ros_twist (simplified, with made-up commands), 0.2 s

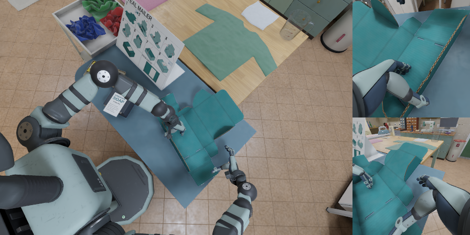R 567 -242 953, -34 64 -69, 94 30 -17, 81, tips 13 -31 89, 18 110 89, 3 111 91, -11 111 88. L 482 -20 895, -43 -5 -90, -84 38 38, 81, tips 13 7 103, 18 -89 104, 3 -89 105, -11 -90 102. Base. Camera 310 -179 1814, 25 23 -94, 79 -61 6

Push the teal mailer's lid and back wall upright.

right_twist: {linear: {x: 0.120, y: 0.064, z: -0.058}, angular: {x: 0.51, y: 0.11, z: -0.51}}
right_gripper: {position: 0.081}
right_thumb: {thumb_x: 0.000, thumb_y: 0.000, thumb_z: 0.000}
right_index: {index_x: 0.000, index_y: 0.000, index_z: 0.000}
right_middle: {middle_x: 0.000, middle_y: 0.000, middle_z: 0.000}
right_ring: {ring_x: 0.000, ring_y: 0.000, ring_z: 0.000}
left_twist: {linear: {x: 0.000, y: 0.000, z: 0.000}, angular: {x: 0.00, y: 0.00, z: 0.00}}
left_gripper: {position: 0.081}
left_thumb: {thumb_x: 0.000, thumb_y: 0.000, thumb_z: 0.000}
left_index: {index_x: 0.000, index_y: 0.000, index_z: 0.000}
left_middle: {middle_x: 0.000, middle_y: 0.000, middle_z: 0.000}
left_ring: {ring_x: 0.000, ring_y: 0.000, ring_z: 0.000}
cmd_vel: {linear: {x: 0.000, y: 0.000}, angular: {z: 0.00}}
